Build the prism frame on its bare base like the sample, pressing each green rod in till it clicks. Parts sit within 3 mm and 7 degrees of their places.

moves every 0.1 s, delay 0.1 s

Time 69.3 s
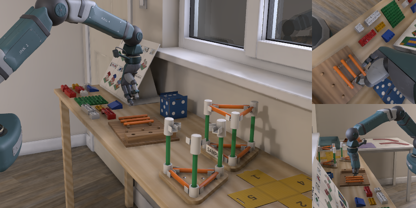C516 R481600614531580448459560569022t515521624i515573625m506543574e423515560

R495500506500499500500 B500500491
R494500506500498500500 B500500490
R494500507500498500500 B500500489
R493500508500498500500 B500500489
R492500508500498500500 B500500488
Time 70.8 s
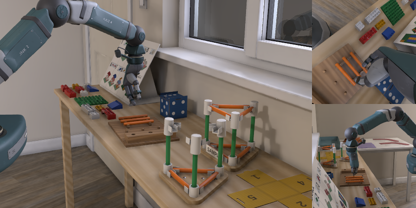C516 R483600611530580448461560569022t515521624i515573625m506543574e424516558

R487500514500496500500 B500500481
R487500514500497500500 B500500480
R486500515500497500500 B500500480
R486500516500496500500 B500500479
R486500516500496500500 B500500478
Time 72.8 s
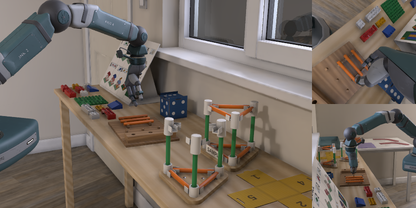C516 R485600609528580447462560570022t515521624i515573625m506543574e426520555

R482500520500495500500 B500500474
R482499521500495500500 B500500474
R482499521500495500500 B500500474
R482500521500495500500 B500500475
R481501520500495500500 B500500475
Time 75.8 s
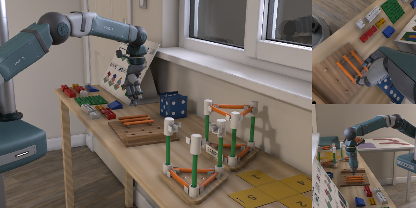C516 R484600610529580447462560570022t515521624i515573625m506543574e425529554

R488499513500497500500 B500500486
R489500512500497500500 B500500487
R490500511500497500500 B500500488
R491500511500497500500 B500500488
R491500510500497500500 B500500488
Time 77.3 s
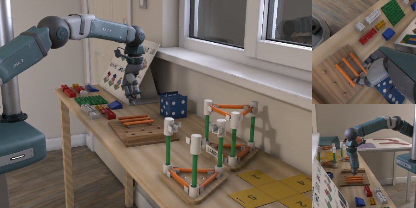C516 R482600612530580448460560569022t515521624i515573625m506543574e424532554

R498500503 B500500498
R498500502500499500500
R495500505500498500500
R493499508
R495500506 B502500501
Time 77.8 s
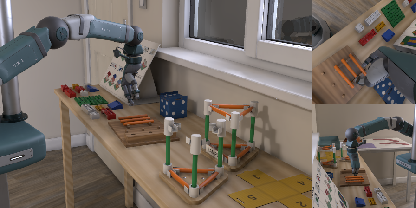C516 R481600614531580448459560568022t515521624i515573625m506543574e423532555

R497500503 B503500503
R498500502 B505500504
R497500503 B505500505
R498500502 B506500506
R498500502 B507500507
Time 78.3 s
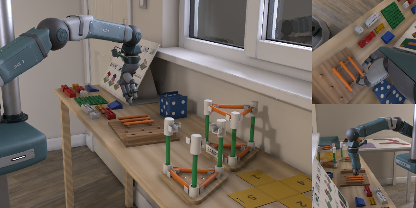C516 R479600616531580448458560568022t515521624i515573625m506543574e423533555

R498500503500501500500 B509500508
R499499503 B510500509
R499499502501502500500 B511500509
R499500502 B511500510
R499500502500502500500 B512500511
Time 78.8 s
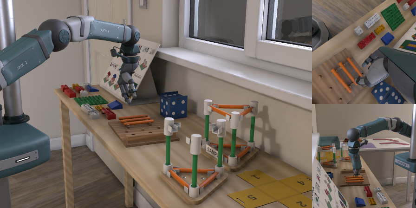C516 R478600617532580449458560568022t515521624i515573625m506543574e424534554

R499500503500502500500 B513500511
R499500502500502500500 B514500512
R499500502500502500500 B514500513
R499500503500502500500 B515500513
R499500503500502500500 B516500513
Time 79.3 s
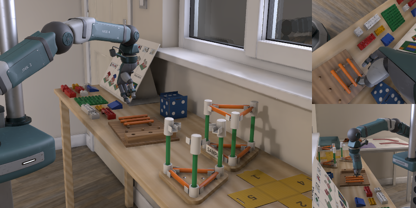C516 R477600617532580449457560567022t515521624i515573625m506543574e428536552

R499499502500503500500 B516500514
R499499502500503500500 B516500515
R499500503500503500500 B517500515
R500500502500503500500 B517500515
R500500502500502500500 B517500515
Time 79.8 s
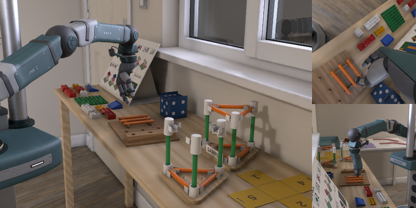C516 R477600618532580449457560567022t515521624i515573625m506543574e430538550

R499500502500503500500 B517500515
R499500502500503500500 B518500515
R501500502500503500500 B517500515
R500500502500503500500 B517500516
R500500502500503500500 B517500515
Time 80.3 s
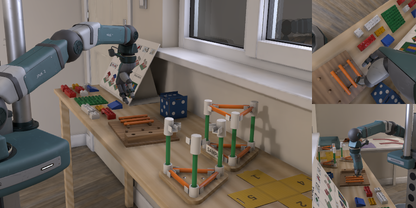C516 R476600618532580449457560567022t515521624i515573625m506543574e435542547

R500499501500502500500 B517500515
R501500501500503500500 B516500514
R501500502500503500500 B516500514
R502500501500503500500 B515500513
R502500500500503500500 B515500513
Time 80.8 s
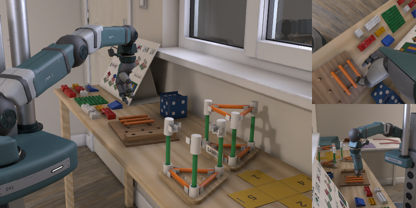C516 R476600618532580449457560567022t515521624i515573625m506543574e438545545

R501500501500502500500 B514500512
R501500501500502500500 B513500512
R502499501500503500500 B512500511
B512500510
R502500500500502500500 B511500509
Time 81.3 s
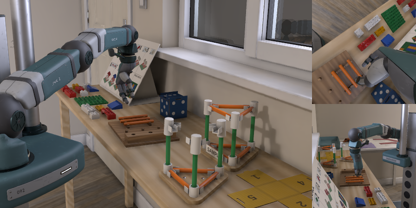C516 R476600617532580449457560567022t515521624i515573625m506543574e442549544

R502500499500502500500 B510500508
R502500500500502500500 B509500508
R502500500500502500500 B508500507
R502500500 B506500506
R502499499500501500500 B505500504
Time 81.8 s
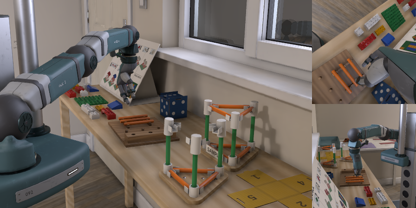C516 R477600617532580449457560567022t515521624i515573625m506543574e445552543

R502500499500501500500 B505500503
R503500498500501500500 B504500503
R503500499500501500500
R501500499
R501500499500501500500
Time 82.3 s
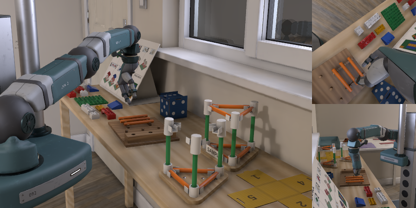C516 R478600616532580449458560568022t515521624i515573625m506543574e447553542

R502499498
hold
hold
hold
B502500502
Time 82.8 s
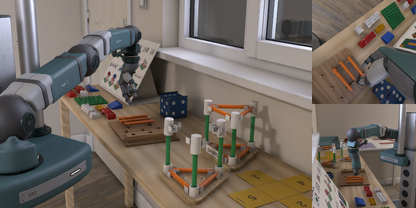C516 R479600616531580448458560568022t515521624i515573625m506543574e447551542

B512500511
B528501526
B542502540
R500499499 B548502546
R499500500 B545502542
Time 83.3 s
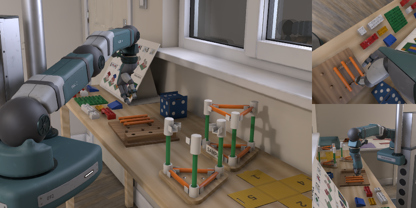C516 R478600614535580451453560564022t515521624i515573625m506543574e451551539

B534501532
B518501516
R500500500
hold
hold
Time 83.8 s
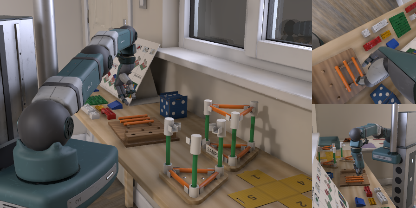C516 R477600614539580454448560560022t515521624i515573625m506543574e458551535

hold
hold
hold
R500504501505502499500t500504500i499497500
R500508501510504498500
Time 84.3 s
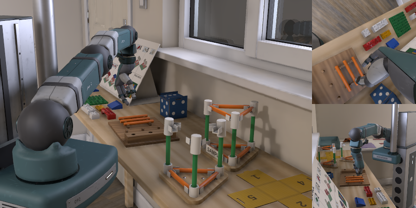C516 R477600614539580455448560561022t515521624i515572625m506543574e458550535

R500510499516506497500t500504500i500496500
R500516500521508497500t500501500i500499500
R499518500523509497500t500499500
R499517500523508498500t500503500i500497500
R500513499519506498500t500499500i500501500
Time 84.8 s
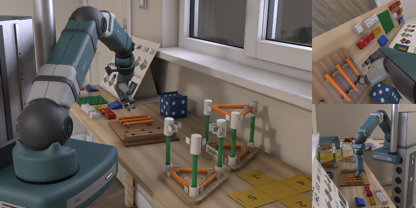C516 R477609615538590478460538584017t515524624i515570625m506543574e456523523

R501508498513505499500t501503500i501497500
R501504499507503500500t500499500i500500501
R500502500t500504499i500496499m500500499
Rt501508498i501492498m500500497
Rt500500501i499500500m500500501
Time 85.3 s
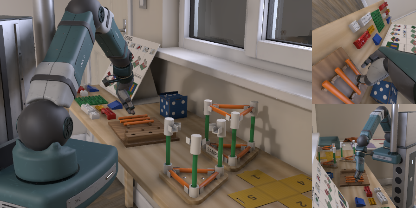C516 R478612615538592491466523591013t515527624i516567625m506543574e455516518

Rt500497501
R501503499t499500501i499499501m500500502
R503508498t500504500
R505510498500501500500i501494500
R504509499t500504500i501495500
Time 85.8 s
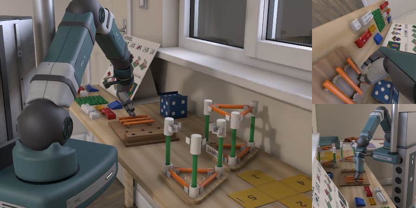C516 R479615614538592490466523591008t515531624i515563625m506543574e455517518

R502506499t500504500i501495500
R501503499i501495500
Rt500504500i500495500
Rt500499500i500499500
Rt500504499i500496498m500500499
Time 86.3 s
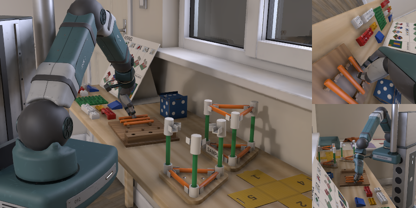C516 R479616614538592490467524591002t515534625i516558626m506543574e456518519

R500500500t501508498i501492497m500500497
Rt501510496i502490496
Rt501510497m500500497
R500493499t501510497i502490497m500500497
R501483496500499499500m500500497
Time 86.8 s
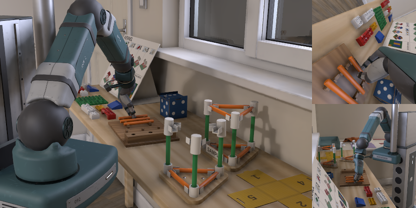C516 R479616614538592490467524591000t515535624i517557625m506543571e456518519

R505475486499495497500m500500497
R510472472497492495500m500500497
R515473462496490493500
R517476456496490493500m500500497
R518479454496490493500
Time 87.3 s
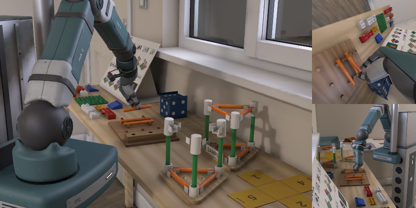C516 R485603602547588492458530586000t515535624i517557625m507544567e456507509

R518481454495490493500m500500497
R519482453495491494500
R520483453495491494500
R520483452495491494500m500501499
R521484452494492494500
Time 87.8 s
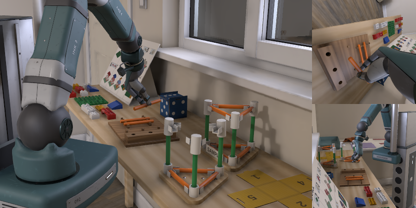C516 R495593577559581496448542575000t515535624i517557625m507544564e454495490

R521485452494493495500
R521486452495493495500
R521486451495493495500
R521486451494494495500
R522487451494495495500
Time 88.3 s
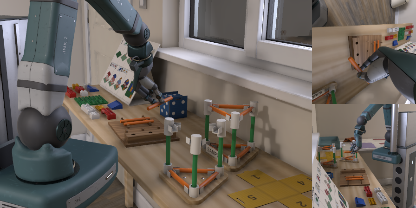C516 R505585552567574497443553563001t515535624i517557625m507545563e451489471

R522488451494495496500
R522488450494496496500
R523488450494496496500
R523489450494497497500
R523490449494498497500
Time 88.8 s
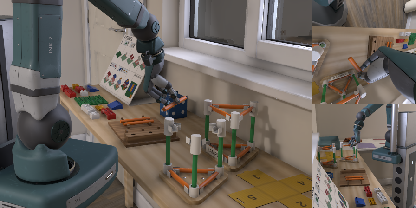C516 R515578527573568497443564552001t515535624i517557625m507545563e444486457

R523491449494499497500
R523492449494499498500
R523494448493499498500
R523496447494500499500
R522499450494501499500
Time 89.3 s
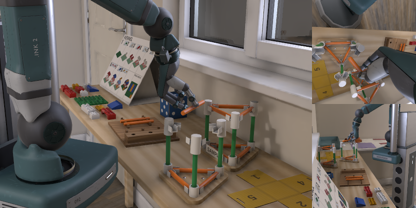C516 R526574502576564492445571543001t515535624i517557625m507545563e436487450

R520504454495500499500
R516508464496499499500
R510510477497499500500
R505509488
hold
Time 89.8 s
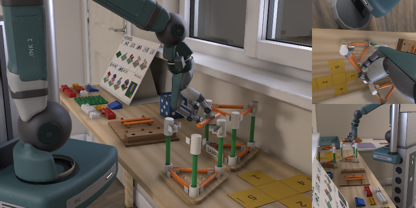C516 R534577485577563488445575537001t515535624i517557625m507545563e436487452

hold
hold
hold
hold
R500503499501500498500
R500506499502501497500
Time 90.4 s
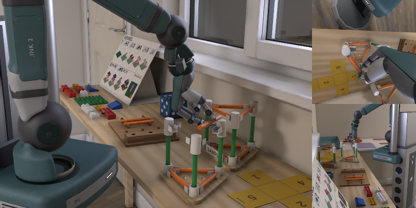C516 R534578484577562487445575537001t515535624i517557625m507545563e436487452

R500508499t502510497
R499508499
R498506497500501499500
R496504496
R498504497
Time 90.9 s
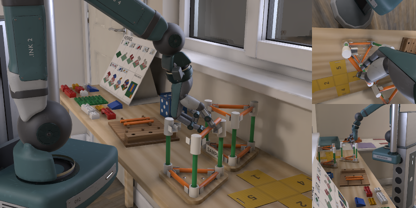C516 R534582483579560487448576539001t516535624i517557625m507545563e436487452

R500505499
R501506501
R501507502
R501507502
R500506501
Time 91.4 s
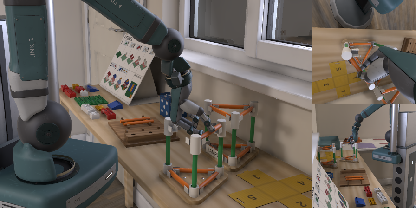C516 R534585483579560487448576539001t516535624i517557625m507545563e437486453

R500503500500500500500
hold
hold
R499499500t501505499i500496499
Rt500501500i500500501
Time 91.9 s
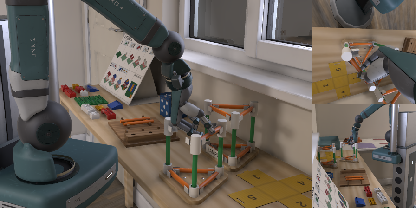C516 R534586483579560487448576539001t516535624i517556625m507545563e438486453

R499499500t500498500i500502500
Rt500496500i500504500
R498497501500499500500t500491500i499510499m500500502
R495493501i499510499m500497504
R488482503t500495500m500499507
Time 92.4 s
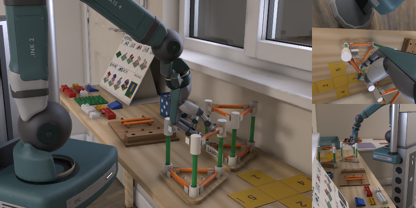C516 R533585484579560488448576539011t516528624i516563626m507544564e437486453

R480472507501500501500t500499500i499502500m500500506
R476466517502501503500m500501506
R475467529503502506500m500500502
R478476541505502504500m500500502
R481486549507500501500m499500502
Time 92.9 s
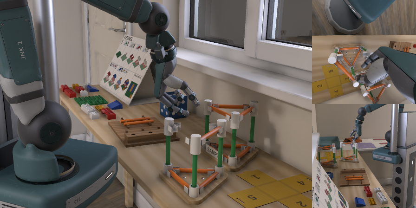C516 R522570492576564489445572542015t515526624i515568625m507543572e427488446

R483495553508500500500
R485501556508501501500m500500502
R486507557508501502500
R486510557507502503500
R485512557507503504500
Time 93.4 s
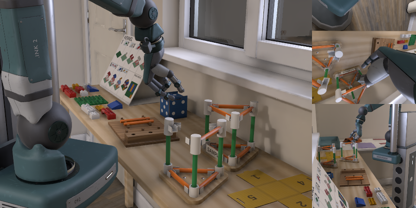C516 R514569520574567496445565552015t515526624i515568625m507543574e434487447

R484514556506504504500
R484517555506505505500
R484518555506506505500
R483519554506506505500
R482521553506507505500
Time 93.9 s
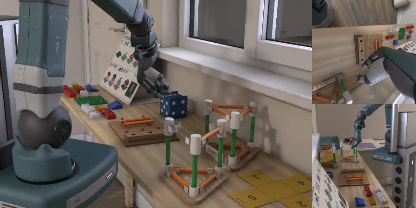C516 R506578550567574496445553565015t515526624i515568625m507543574e448487466

R481522552506508506500
R481523551506508506500
R480524550506508506500
R479524549505508506500
R478525548505509507500
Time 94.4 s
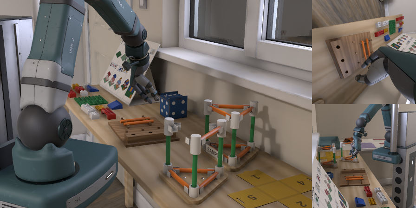C516 R498589574558581494450542576015t515526624i515568625m507543574e454492483

R477526547505509507500
R477527546505509507500
R476529544505509507500
R476529540505509507500
R478527534504508506500
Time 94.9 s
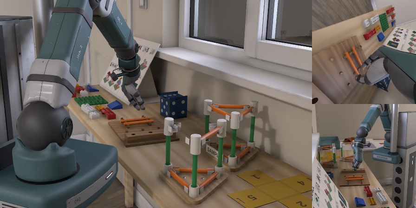C516 R485605599545589491461529587015t515526624i515568625m507543574e456505506

R484522524503506505500
R491515514503504503500
R496508506
R498503502501501501500
hold
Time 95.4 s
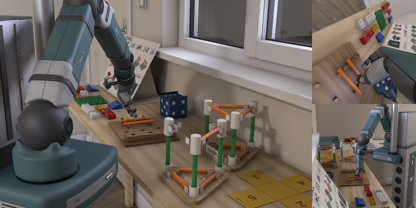C516 R480612606540591491466524591015t515526624i515568625m507543574e455510512

R499500500500500500500
Rt500505500i500495500
R502505499
R504510499500501500500t499505500i500495500
R505511499t500505500i501495500
R504509499t500504500i501495500
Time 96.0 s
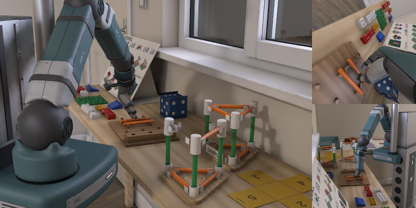C516 R481614606539591490466524591008t515530624i515563626m507543574e456511513

Rt500505500i501495500
Rt500505500i500495500
Rt499500500
Rt500503498i500496498
Rt501508497i502492497m500500497
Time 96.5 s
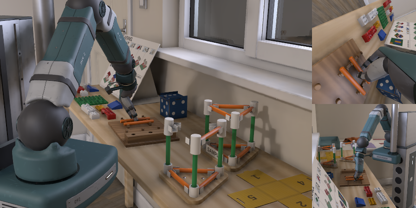C516 R482616606539591490467524591002t515534625i516558626m507543574e456512514

Rt502511496i502490496
Rt501511497m500500497
R500498499m500500497
R501488497500501500500m500500497
R502477493500503501500m500500497
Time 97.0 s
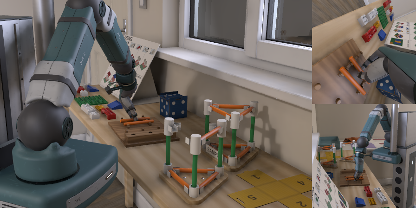C516 R482616606539591490467524591000t515535624i516557625m507543571e456512514

R506471479500506502500
R511470464499509503500m500500497
R514472455499510503500
R515475453499511503500
R516478451499512503500m500500497
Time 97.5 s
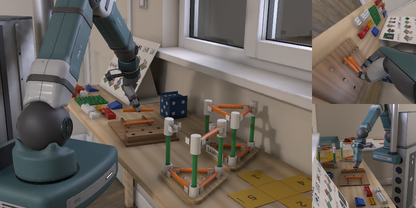C516 R486602592535593486477523595000t515535624i516557625m507544566e456501500

R516479450499513504500
R517480450499514504500
R517481450499514503500m500501499
R517482449499514503500
R518482448499515503500
